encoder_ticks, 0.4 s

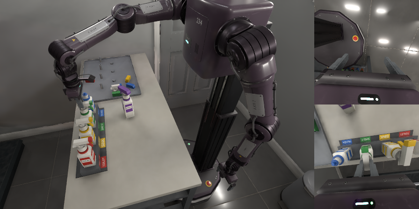R joints 88 -2 -116 29 -75 22 129, 639 -95 1046, 0 0 -100, 7 100 0, 16. L joints -22 21 -58 34 8 -6 59, -59 281 568, -1 0 -100, 0 100 0, 110. Torso joints 903. Base. Camera 453 595 1625, -20 -70 -69, -96 28 0
3055,2020,727,2383,1194,2293,3520,16,1797,2284,1384,2439,2139,1983,2724,110,903,0,0,2048

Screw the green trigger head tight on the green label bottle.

3056,2027,737,2396,1194,2277,3541,36,1797,2284,1384,2439,2139,1983,2724,110,903,0,0,2048
